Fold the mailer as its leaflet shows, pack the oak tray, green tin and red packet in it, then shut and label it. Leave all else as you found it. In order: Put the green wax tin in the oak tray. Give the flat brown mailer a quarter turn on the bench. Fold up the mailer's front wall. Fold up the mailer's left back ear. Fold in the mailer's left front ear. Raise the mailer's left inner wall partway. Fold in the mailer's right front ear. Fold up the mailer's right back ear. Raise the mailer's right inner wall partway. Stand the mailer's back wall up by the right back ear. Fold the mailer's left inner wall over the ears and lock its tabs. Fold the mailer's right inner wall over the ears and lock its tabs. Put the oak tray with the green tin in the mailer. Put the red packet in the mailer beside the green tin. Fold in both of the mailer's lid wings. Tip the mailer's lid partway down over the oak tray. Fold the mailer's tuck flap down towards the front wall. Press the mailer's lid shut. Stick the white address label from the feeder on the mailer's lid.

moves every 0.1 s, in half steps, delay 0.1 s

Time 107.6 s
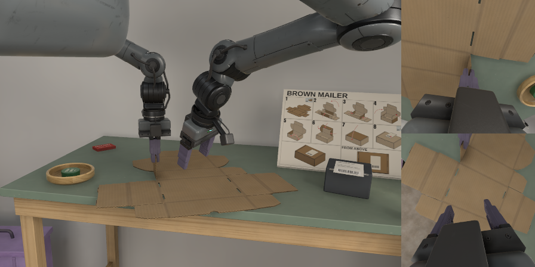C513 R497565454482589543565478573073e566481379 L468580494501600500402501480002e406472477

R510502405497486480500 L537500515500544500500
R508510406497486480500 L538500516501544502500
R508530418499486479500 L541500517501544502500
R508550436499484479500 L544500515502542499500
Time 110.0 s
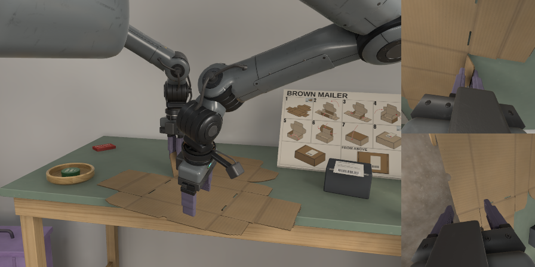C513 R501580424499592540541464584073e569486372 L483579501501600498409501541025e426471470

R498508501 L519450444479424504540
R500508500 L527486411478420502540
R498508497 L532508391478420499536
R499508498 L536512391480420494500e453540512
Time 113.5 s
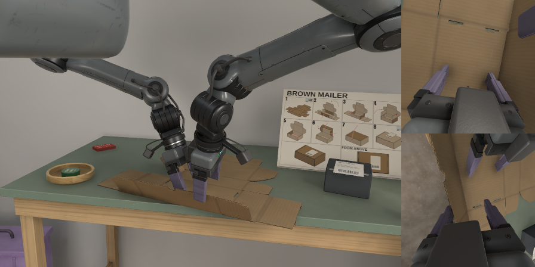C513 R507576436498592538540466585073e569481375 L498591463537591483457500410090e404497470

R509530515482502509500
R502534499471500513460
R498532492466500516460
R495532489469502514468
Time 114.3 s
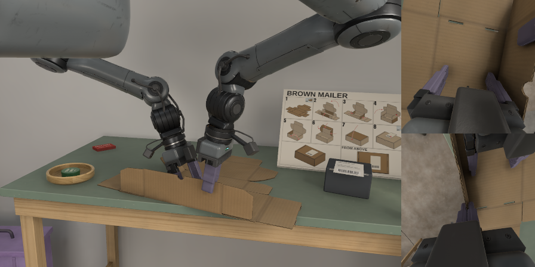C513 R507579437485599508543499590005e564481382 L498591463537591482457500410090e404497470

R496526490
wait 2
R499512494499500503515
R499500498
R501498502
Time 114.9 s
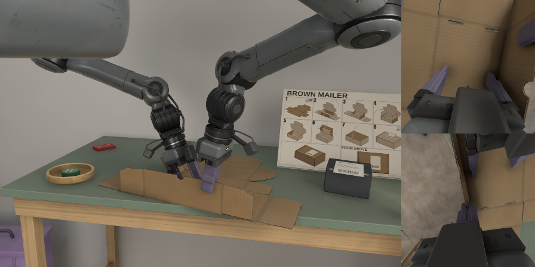C513 R507578437485598508543499590003e564481382 L498591463537591482457500410090e404497470

R501500502
R505500504513500494500e508494490
R508500509528498488500
R508506505528498488500
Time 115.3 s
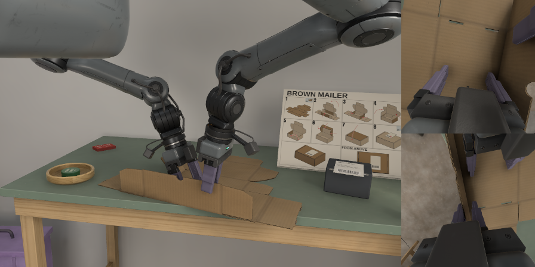C513 R508578438487598515542492590020e565480381 L498591463537591482457500410090e404497470

R507514503520500490500
R504518502505500497500
R500518500490500504480
R499512498482500509500
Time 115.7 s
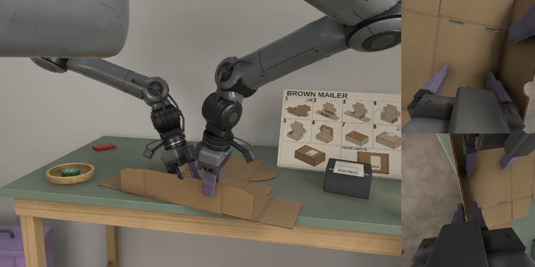C513 R509580438492597525541481589020e567482378 L498591463537591482457500410090e404497470

R497508495478500511500
R496504493482500509500
R496502493487500506500
hold
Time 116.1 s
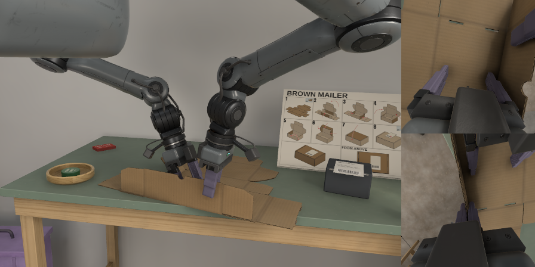C513 R508582437485598510542497591007e564482381 L498591463537591482457500410090e404497470

hold
R499502498
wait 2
L488468503503500501460
L478420518507500500460
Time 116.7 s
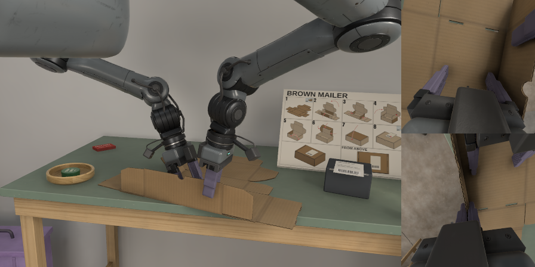C513 R508582437484598508542499591007e564482382 L498591463537591482457500410090e404497470

R497502499498500501500 L464416560510500496460
L441448592508500498500
R499502498 L428470605506500499500e441462515
L429478607507500500460e448462511
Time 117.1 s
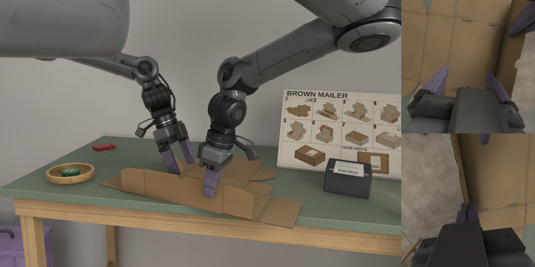C513 R508582437484598508542499591007e564482382 L489577474538592488458505410084e393489474

L430480608509500499460e453466508
L429486607508500498460
L433510597506498499460
L444538581504498500460
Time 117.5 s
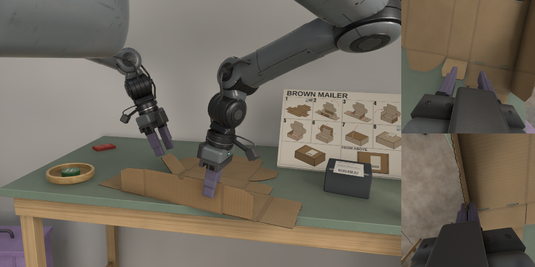C513 R508582437484598508542499591007e564482382 L473572498539592493458511410051e382482476

L470562547503500501460
L496568512
L532536483
L558498472
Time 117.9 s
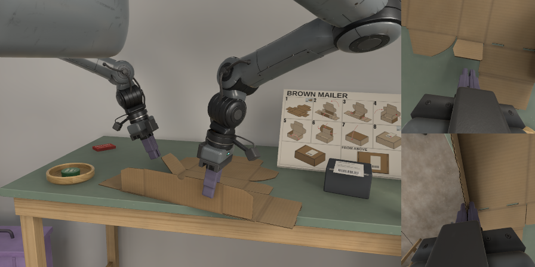C513 R508582437484598508542499591007e564482382 L466583509539592495458513410000e384486475

R500502500 L567478471
L562478471
L557486474
L556498477e543500497
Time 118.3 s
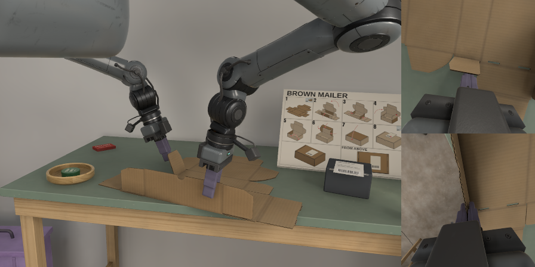C513 R508582437484598508542500591007e564482382 L477581504539592495458513410000e391487475

L555514478e548506494
L556528480e553516486
L562538474e563524480
L562530471e563520480
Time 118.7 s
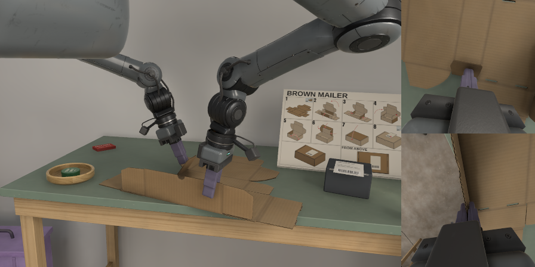C513 R508582437484598508542500591007e564482382 L491583498539592495458513410000e402489474

L538464477499500503500e526484500
L500400484497500507500e483448522
L452402471496498509500
L413440438496498509500
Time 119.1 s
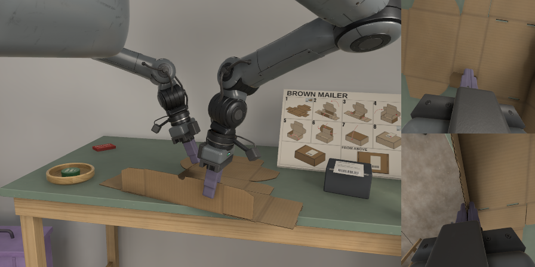C513 R508582437484598508542500591007e564482382 L499576493537593494458511410000e408486473

L391472417496500509500
L383488412495500510500
L382496410495500510500e399490496
L382498410496500509500
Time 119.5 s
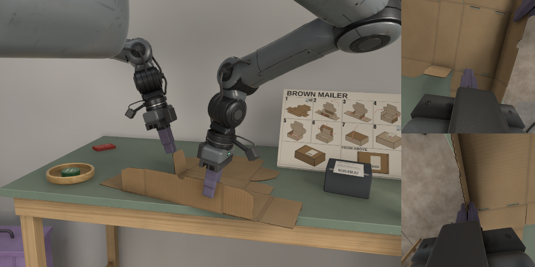C513 R508582437484598508542499591007e564482382 L478568477530595492458506409000e386483476

L384510414494500509500
L394528419494500509500
L434564449
L474588485
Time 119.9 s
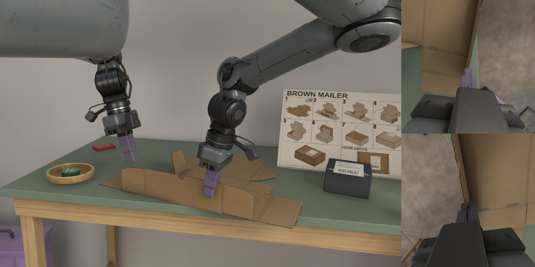C513 R508582437484598508542499591007e564482382 L453570459524596490458501409000e366482473

L499562529e512518497
L513520560
L534500559
L552498539
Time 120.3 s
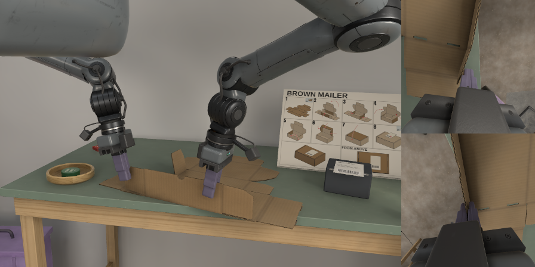C513 R508582437484598508542499591007e564482382 L452583463524597489458500409000e367487472

L570498525
L576500517
L574500502
L567500483
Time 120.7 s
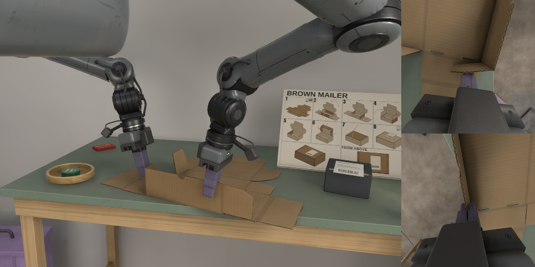C513 R508582437484598508543499590007e564482382 L466583470523597489458499409000e381488474

L548500452
L529500433e529508498
L513500452
L504500484
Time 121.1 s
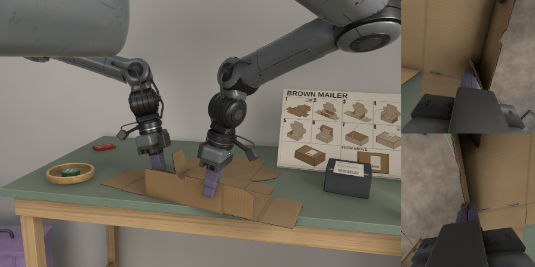C513 R508582437484598508542499591007e564482382 L476582463523597489458500409000e391491474

hold
hold
L489448505497500495500
L473402514494500490500
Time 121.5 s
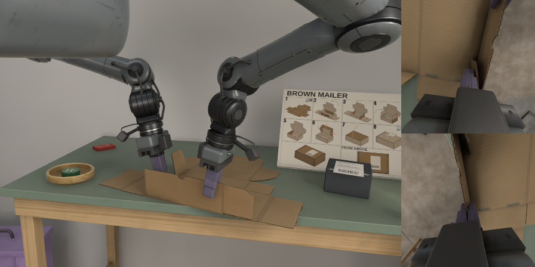C513 R508582437484598508542499591007e564482382 L477582459524597489458500409000e392491474

L436422537494500487500
R498500501500500500500 L402468551494502487500
R498486497506500499500 L386490558493502488500
R496470493514500496500e518480484 L385494561493500488500e383470466
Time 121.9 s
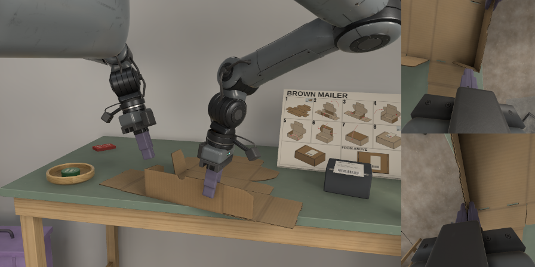C513 R508582437484598508542499591007e564482382 L464567466532594485458500409000e371483474

R498462492517500494500 L385496561494500487500e394468461
R499462494517500494500 L387500560495500489500e411476458
R497462495517500494500 L392514557494500487500e433486464
R497462495517500494500 L406534550494500487500e453494470
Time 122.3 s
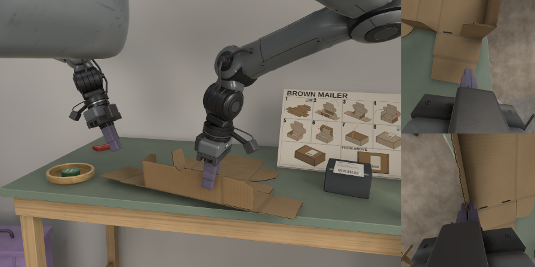C513 R507574435489597520542486590007e568478378 L439566479540589481458500409000e347477465

R499466494516498495500 L447568528494500487500e488518488
R499472494512498497500 L491594505495500489500e519538505
R501484497506500499500 L528590488
R500498500 L541562482
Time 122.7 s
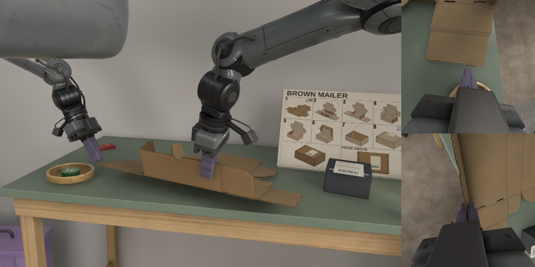C513 R507567434493595532540474588007e571475374 L426580486549584477457500410000e343480462

R498514501 L534510486
R500528500500500500500 L523460488
R495538503 L528432488500500500500
R498546501499500498500 L540426480
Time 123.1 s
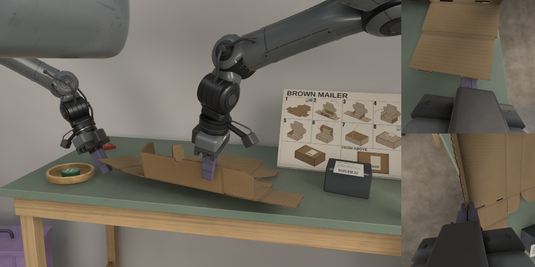C513 R507569434494594533540473587007e570477374 L433584483549584477458500409000e347484463

R500548500 L560428472
R500546500 L577434465
R502536499498500497500 L588446460
R501524497 L590460459e552502527
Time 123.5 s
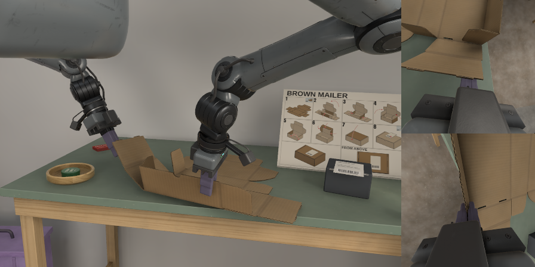C513 R506578434494594533540472587007e569483374 L443570478549584477458500409000e348481465

L587474458e559504527
L585484459
L582498462
R500502500 L572500465
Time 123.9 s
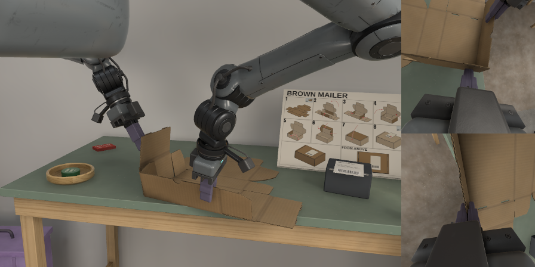C513 R507582434495595532540472587007e568485375 L465562468549584477457500410000e361482471

L544458476
L523418484501500502540
L531442467509500518540
R501502502498500501500 L550494439515500533540e628480525
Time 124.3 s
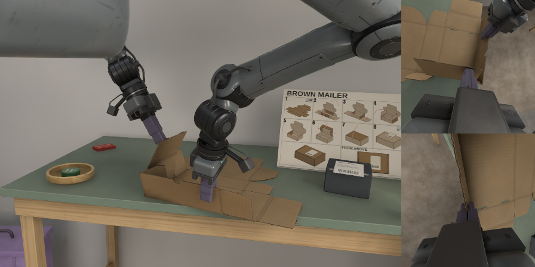C513 R507582434496595532540472587007e568484375 L476553462549584477458500409000e370481474

R505502504485500507500 L556540431517500536540e651496513
R505502509472500512500 L546572441515500533538e644516494
R506502510467500515500 L527594464510500520500e591534484
R506500510469500514500 L509608485
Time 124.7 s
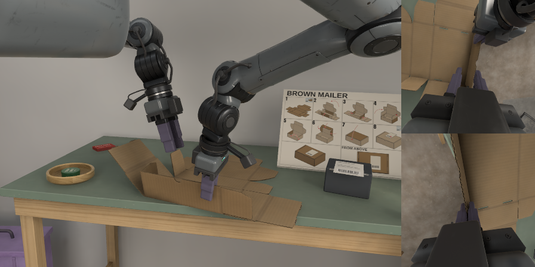C513 R507582435491597522541483590007e566483378 L487559449526596488458500409038e399481476

R501502506480502510500 L498602497
L497582499499500498460
R499502498498500501500 L498548501499500498460
L498516501500500500460
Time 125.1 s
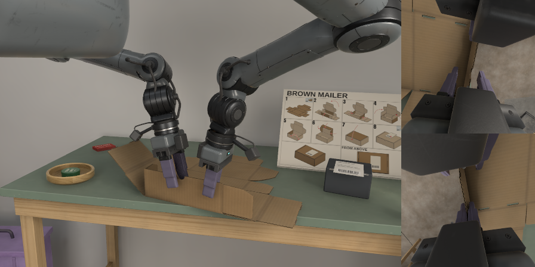C513 R508582437484598508542499591007e564482382 L489581447523597489458500409047e404492472

hold
L500498500500500500463
hold
hold
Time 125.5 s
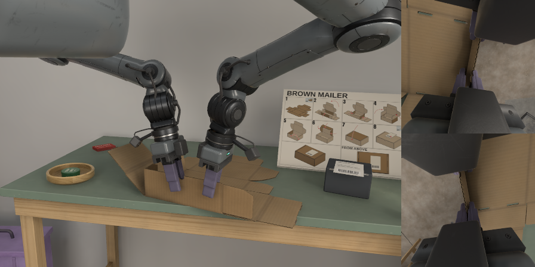C513 R508582437484598508542499591007e564482382 L488583447523597489458500409016e404493472

hold
R498502497498498501500
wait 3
R497502495498498501540
R497502495498498501540
R497502495498498501540
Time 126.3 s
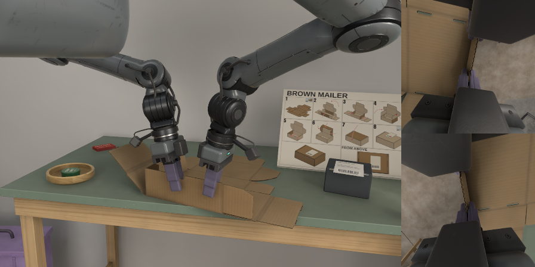C513 R508582437484598508542499591007e564482382 L488583446523597489457500410007e404493472

R498502497498498501540
R500500500500500500534
hold
hold
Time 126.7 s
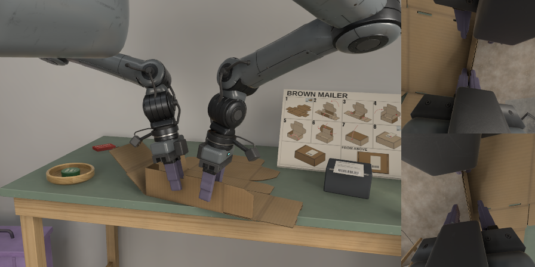C513 R508582437484598507542500591047e564482382 L489583447524597489457500410007e404492472

hold
hold
hold
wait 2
R525500494501500502500
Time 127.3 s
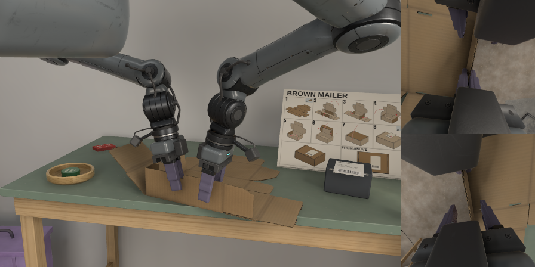C513 R508582437484598507542500591056e564482382 L489583447524597489457500409007e404492472

R568500484504500507500e539486448
R598500475504502510500e550484425
R606500475505502511500e547484420
R591500496505502509500
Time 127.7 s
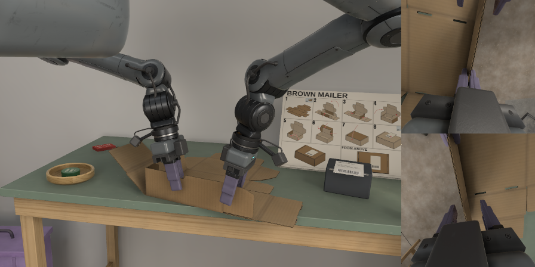C513 R523582433479597510543500591056e570480372 L489583447524597489458500409007e404492472

R570500530
R537500557
R506500567
R484500566
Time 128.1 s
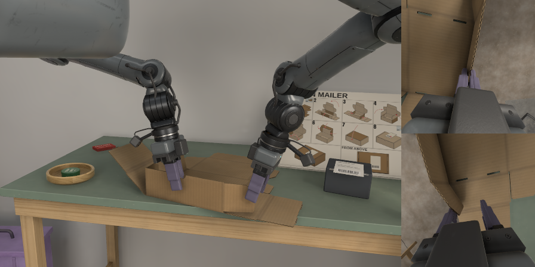C513 R536582440476596511543500590057e573479369 L489583447524597489458500409007e404493472

R466500563500500500500
R452500553
R443500537
R435500512e479502527
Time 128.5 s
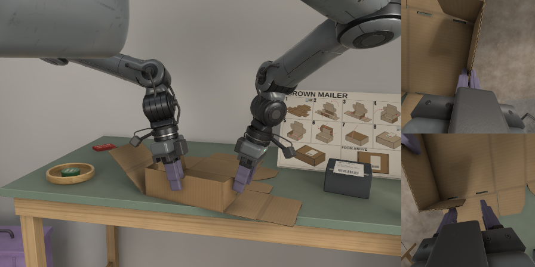C513 R528582453476596511543500590056e565481381 L488583447524597489458500409007e404493472

R425500485
R448472480503500501460
R500424496509500504460
R559416520514500503460
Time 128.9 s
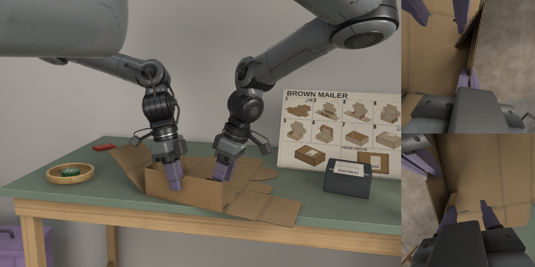C513 R516577451476596513543499590056e563481384 L488583447523597489457500410007e404492472

R606460536512500504500
R629498543512500504460 L496502498
R635508544514500503469e508494490 L491502494
R622530538511498503500 L489500490
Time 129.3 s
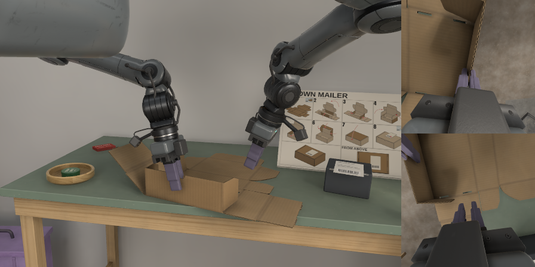C513 R536569458473594521543492590017e569475376 L488583447524597489458500409007e404493472

R594568531508498502500 L489500490
R555594518505500501500 L491498494497500499500
R520594506 L492492498497500495500
R503570501 L496488500495500491500
